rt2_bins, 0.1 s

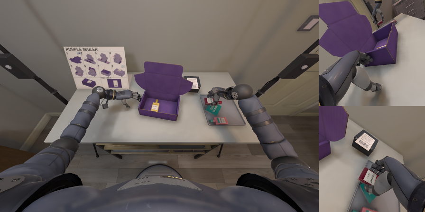R 541 -322 392, 1 10 -99, 100 -5 0, 43, tips 15 16 124, 21 75 126, 4 75 125, -13 74 121, -28 72 109. L 561 172 332, 4 -38 -92, -31 88 -37, 78, tips 15 -1 124, 21 -93 126, 4 -93 125, -12 -94 121, -28 -95 107. Base. Head 0 54. Camera 123 0 920, 58 0 -81, 0 -100 0

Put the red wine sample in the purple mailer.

0 123 138 129 128 128 142 178 128 128 128 128 128 128 128 128 128 128 128 128 128 128 128 128 128 128 128 128 128 49 128 128 128 128 128 128 128 128 128 128 128 128 128 128 128 128 128 128 128 128
